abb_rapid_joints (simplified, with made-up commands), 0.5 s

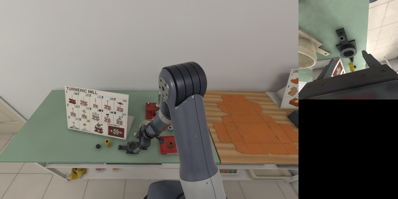R joints -27 47 111 74 31 43, 357 272 66, -5 52 -85, -99 -10 -1, 86. Torso joints 573. Base. Camera 21 163 781, 70 7 -71, 11 -99 0
MoveAbsJ [-26.6,46.9,111.0,73.8,30.8,42.6], v10, fine, tool0;
g_MoveTo 85.9;
Set_torso [573.2];
Set_base [0.0,0.0,0.0];

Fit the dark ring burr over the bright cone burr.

MoveAbsJ [-29.0,51.5,109.2,80.5,29.4,37.5], v80, fine, tool0;
Set_base [0.0,0.1,0.0];
